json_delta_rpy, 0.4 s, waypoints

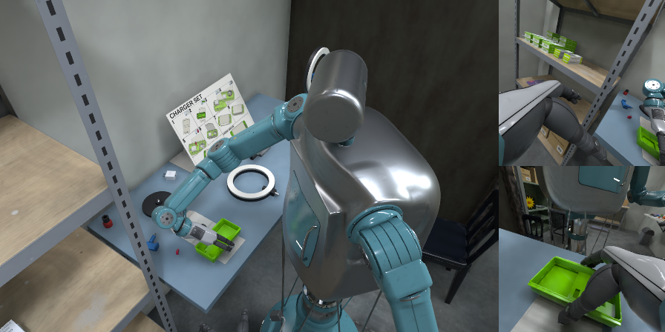R 341 -183 24, -41 -33 -85, -66 75 3, 96, tips 15 -9 124, 24 103 125, 6 102 125. L 372 151 126, 9 -87 -49, -99 -12 1, 96, tips 15 12 123, 21 -106 124, 4 -106 125. Base. Camera 391 576 1037, -16 -73 -67, -97 23 -1

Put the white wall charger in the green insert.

{"right": {"position": {"x": 0.1, "y": 0.0, "z": 44.5}, "thumb": {"thumb_x": 0.1, "thumb_y": -0.9, "thumb_z": 0.0}, "index": {"index_x": 0.0, "index_y": -0.9, "index_z": 1.0}, "middle": {"middle_x": -0.1, "middle_y": 0.3, "middle_z": 0.0}}, "left": {"position": {"x": 0.3, "y": 0.0, "z": 0.0}, "thumb": {"thumb_x": 0.0, "thumb_y": -0.1, "thumb_z": 0.0}, "index": {"index_x": 0.0, "index_y": 0.1, "index_z": 0.0}, "middle": {"middle_x": 0.0, "middle_y": 0.1, "middle_z": 0.0}}}
